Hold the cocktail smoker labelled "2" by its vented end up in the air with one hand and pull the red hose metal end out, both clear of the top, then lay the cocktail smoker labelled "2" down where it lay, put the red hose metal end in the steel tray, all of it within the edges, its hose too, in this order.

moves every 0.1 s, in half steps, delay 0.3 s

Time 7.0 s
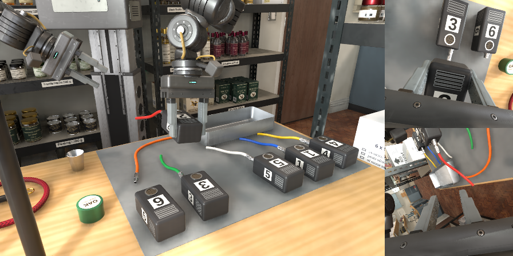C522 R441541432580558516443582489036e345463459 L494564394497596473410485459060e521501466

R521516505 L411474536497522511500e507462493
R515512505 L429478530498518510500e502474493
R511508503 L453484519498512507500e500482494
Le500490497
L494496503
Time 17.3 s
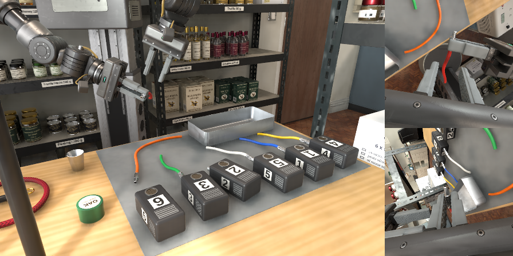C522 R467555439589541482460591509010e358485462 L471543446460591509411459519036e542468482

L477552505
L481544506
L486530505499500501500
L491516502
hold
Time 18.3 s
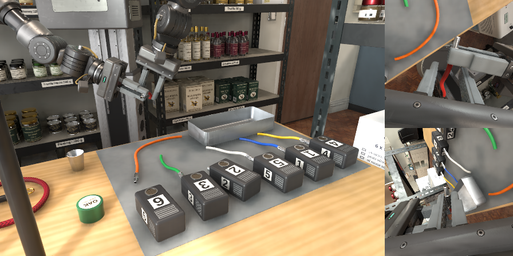C522 R467555439589541482460591509010e358485462 L465556448459591509411458518035e539474478

L499500501
hold
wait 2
R500498500500500500520
hold
R500500500
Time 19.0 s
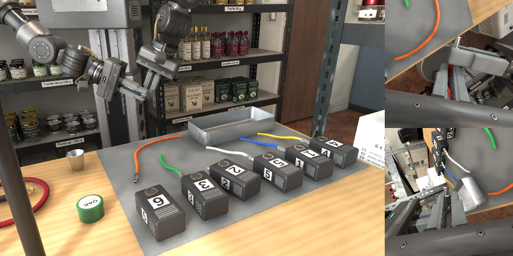C522 R467555439589541482460591509010e358485462 L466556448459591509411458518006e540474478

hold
R491496502
R473486506
R452476509 L507500502499504499500
R436470513 L520500506497508497500
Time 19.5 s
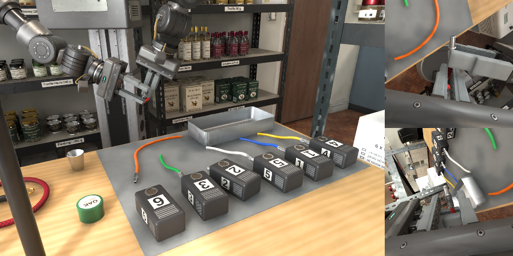C522 R467554439589541482460591509030e358485462 L465556448459591509411458518006e540474478

R433470513e450452487 L540502514496516493500
R443474512e464458490 L561504522492524488500
R466482510e478468496 L577504524491530487500e523484531
R483492505e487486498 L585506527489534485500
Re497494500 L587506526489536485500
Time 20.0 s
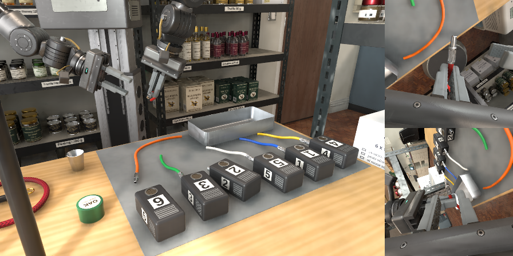C522 R453548441589541482460591509030e347477459 L471557450463592510411462526006e541474480

L587508526488534484500
L585506525488534484500
R501500501 L585506527489534485500
L585506527491534484500
L587506526491534484500
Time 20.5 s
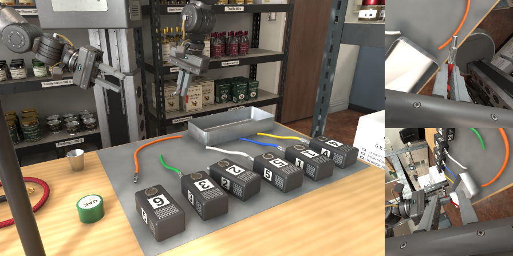C522 R450547442589541482460591509030e344473458 L495559457479597509421478558006e548471492

L585506525488536484500
L583506524489534485500
L574504521491530487500
L559502516492524488500
L538502511495516491500
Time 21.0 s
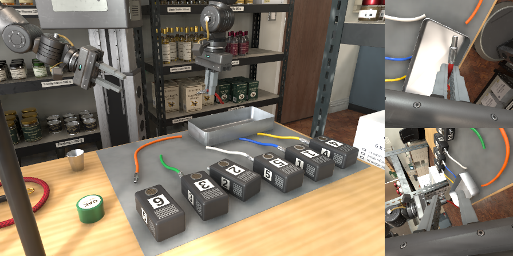C522 R450547442589541482460591509030e344473458 L515560463493600504439492579006e553471503

L515500505
L504500502
hold
hold
L499522499499502501500
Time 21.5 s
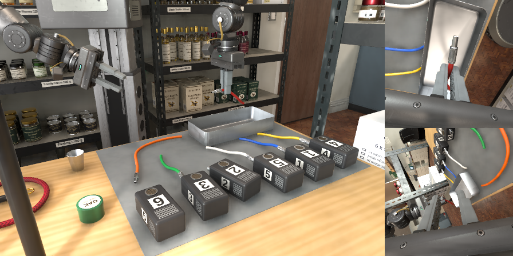C522 R450547443589541482460591509030e344473458 L526561466500600500451500587006e556471513

L497546494499504501500
L496572493500506500500
L493588490500506500500
L495598491500508500500
L495594491499508499500
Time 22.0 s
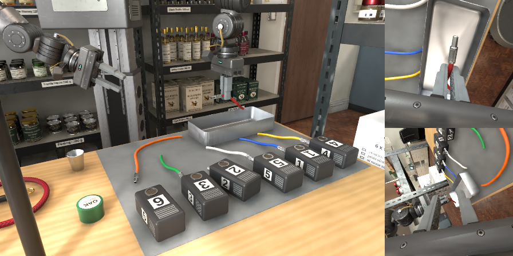C522 R450547443589541482460591509030e344473458 L525567465500600500453500588006e556472512

L496580493499506499500
L497560494e486520467
L499538496499502501500e490510477
L497522497499502501517
hold
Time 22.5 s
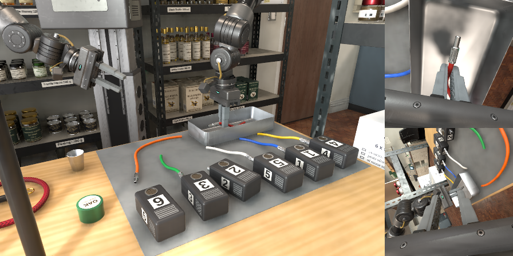C522 R450547442589542482459591509030e344473458 L524590463500600500458500591006e551478500

hold
hold
L500496500
L500480500
L500458500
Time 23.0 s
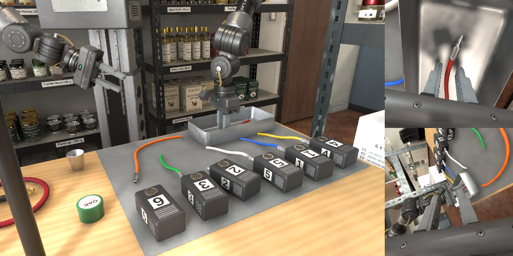C522 R450547443589541482460591509030e344473458 L524594463500600500459500591023e550480497

L503430503
L508412506
L532410520
L557424532
L578446543
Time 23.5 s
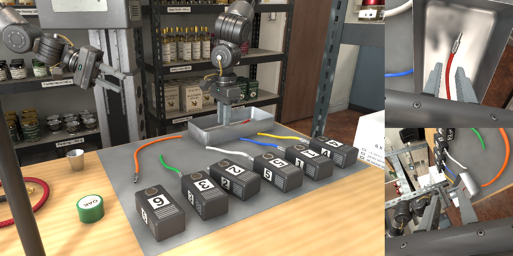C522 R450547442589541482460591509030e344473458 L524584463500600500459500591023e552477501

L584462547
L573474544e509500571
L554482532e505504553
L529490517
hold
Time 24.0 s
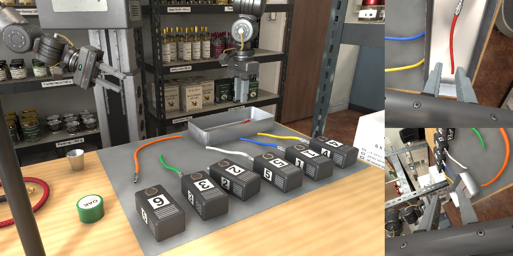C522 R450547443589541482460591509030e344473458 L540568472499600500459500591023e557472521

hold
hold
hold
hold
hold
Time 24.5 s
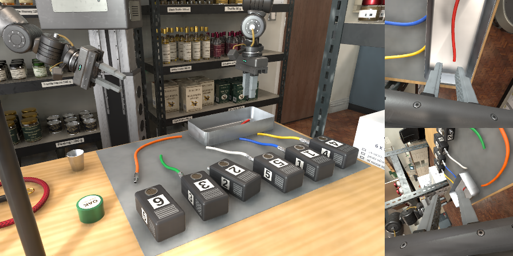C522 R450547442589541482460591509030e344473458 L546566475500600500459500591023e558472529

hold
hold
hold
hold
hold
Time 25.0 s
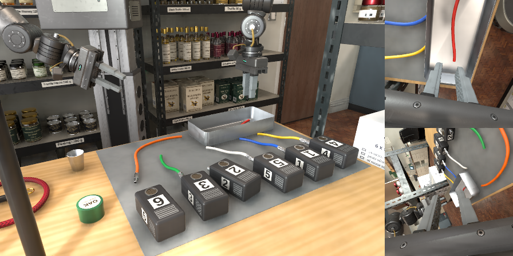C522 R450547442589541482460591509030e344473458 L546566475500600500459500591023e558472528

hold
hold
hold
hold
hold
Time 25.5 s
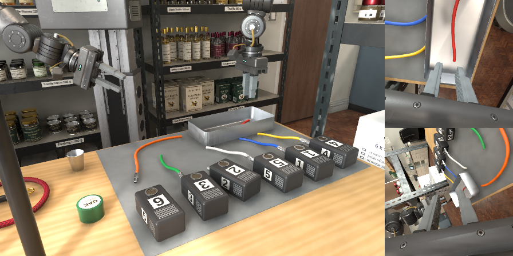C522 R450547442589541482460591509030e344473458 L546566475500600500459500591023e558472528

done
